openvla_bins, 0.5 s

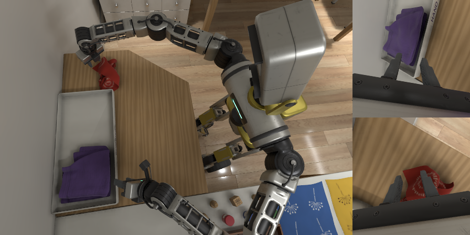R -408 -278 946, -23 18 96, 67 -69 29, 40. L -198 238 706, -76 1 64, 64 15 76, 41. Base. Camera 1688, 8 -32 -94

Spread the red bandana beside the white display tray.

129 134 149 128 128 128 92 128 128 128 128 128 128 94 128 128 128
